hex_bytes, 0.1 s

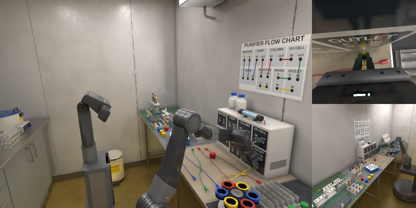R 541 625 958, 43 89 12, 27 0 -96, 11. Base. Camera 683, -1 23 97, 100 4 0

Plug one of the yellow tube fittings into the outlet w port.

81D8048117FC817800FFF800800800
